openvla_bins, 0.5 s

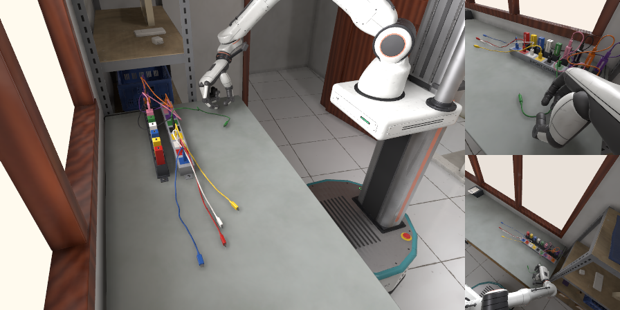R -43 -189 1270, 26 94 23, -82 34 -45, 8, tips 24 46 155, 25 88 157, 9 62 105, -14 57 94, -30 56 85. Base. Camera 651, 0 -80 -61

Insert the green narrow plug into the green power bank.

136 132 115 126 181 170 15 128 128 128 128 128 128 128 128 128 128 128 128 128 128 128 128 128 128
